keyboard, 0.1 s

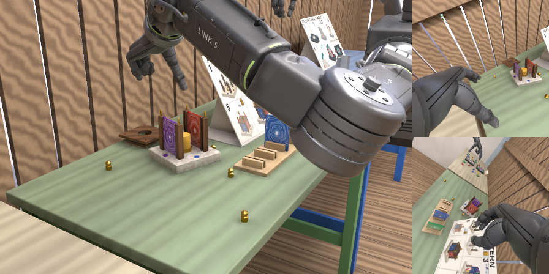R 239 118 1327, 0 100 0, -81 0 -59, 21, tips 12 23 104, 20 56 105, 6 56 105, -8 33 55, -18 33 50. L -82 178 748, 15 93 34, 80 9 -59, 81, tips 13 11 103, 20 -89 104, 5 -90 105, -9 -34 55, -18 -33 50. Base. Camera 502, 0 36 93, 100 1 0

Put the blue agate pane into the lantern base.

L> d4 f10 w34 i4 e5 l1
